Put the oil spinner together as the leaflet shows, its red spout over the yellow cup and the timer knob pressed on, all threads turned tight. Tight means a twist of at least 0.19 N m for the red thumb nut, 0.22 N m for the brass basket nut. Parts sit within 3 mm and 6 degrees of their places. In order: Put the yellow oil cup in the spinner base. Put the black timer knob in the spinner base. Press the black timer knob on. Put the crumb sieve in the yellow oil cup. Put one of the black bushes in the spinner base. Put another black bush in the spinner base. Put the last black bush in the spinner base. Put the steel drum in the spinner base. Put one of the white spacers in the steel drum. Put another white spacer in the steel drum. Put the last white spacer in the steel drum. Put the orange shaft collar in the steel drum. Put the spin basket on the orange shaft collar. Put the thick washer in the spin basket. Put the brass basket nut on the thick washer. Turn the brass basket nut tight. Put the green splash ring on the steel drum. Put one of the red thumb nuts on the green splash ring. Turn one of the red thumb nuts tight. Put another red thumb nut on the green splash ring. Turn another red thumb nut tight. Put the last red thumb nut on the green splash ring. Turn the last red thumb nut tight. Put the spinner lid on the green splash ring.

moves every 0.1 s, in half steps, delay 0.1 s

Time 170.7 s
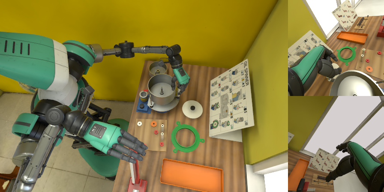C560 R479640289547586481580449467096t515488623i521606624m504606625r487607622l472604602e392651244 L528718381479595477434504575014t515473625i515433626m506457573r490460566l478461559e459706452

L472522458495462503500
L471524460495460503500
L471526460495460503500
L471526460495462503500
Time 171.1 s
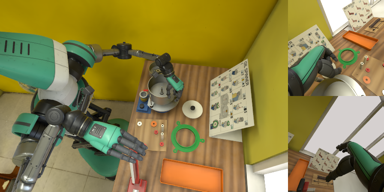C560 R479640289547586481580449467096t515488623i521606624m504606625r487607622l472604602e392651244 L523723372485594469416504554014t515473625i515433626m506457574r490460566l478461559e454711455

L473526460495462503500
L473528460497460503500e492520490
L473530460497460503500
L473530460498462501500
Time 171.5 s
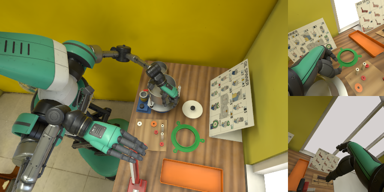C560 R479640289547586481580449467096t515488623i521606624m504606625r487607622l472604602e392651244 L518728363492593464404503529014t515473625i515433626m506457574r490460566l478461559e452716454

L475532463496462501500
L475534463496460501500
L476536465497460503500
L476536465497460503500
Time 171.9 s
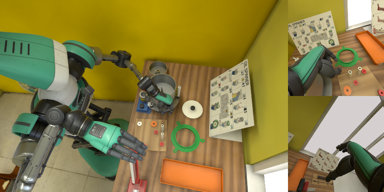C560 R479640289547586481580449467096t515488623i521606624m504606625r487607622l472604602e392651244 L513735356502592460400503501014t515473625i515433626m506457574r490460566l478461559e450722448

L477540467498462501500
L479542470496462501500
L483544477496464501500
L486544482498468501500
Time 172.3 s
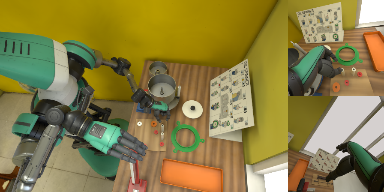C560 R479640289547586481580449467096t515488623i521606624m504606625r487607622l472604602e392651244 L510743349511591459403500475014t515473625i515433626m506457574r490460566l478461559e448729439

L490536489500476502500e492514475
L494526492500486502500
L499512498500492500500
hold
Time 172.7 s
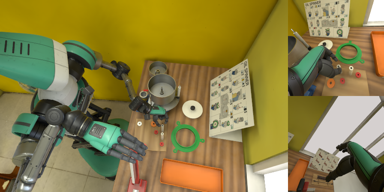C560 R479640289547586481580449467096t515488623i521606624m504606625r487607622l472604602e392651244 L508750347516590460408499460014t515473625i515433626m506457574r490460566l478461559e446732433

hold
hold
L501508502
L501518502
L500528502
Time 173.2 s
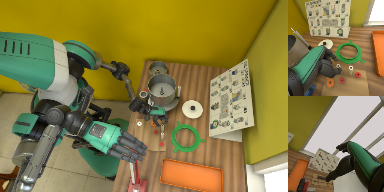C560 R479640289547586481580449467096t515488623i521606624m504606625r487607622l472604602e392651244 L508751347517590461409499460014t515473625i515433626m506457574r490460566l478461559e446733433

L500532502
L500532502
L500526502
L500514500
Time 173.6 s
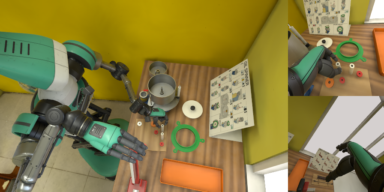C560 R479640289547586481580449467096t515488623i521606624m504606625r487607622l472604602e392651244 L508757347516591461408499460014t515473625i515433626m506457574r490460566l478461559e444734433

hold
hold
hold
Lt500494500i500505500
hold
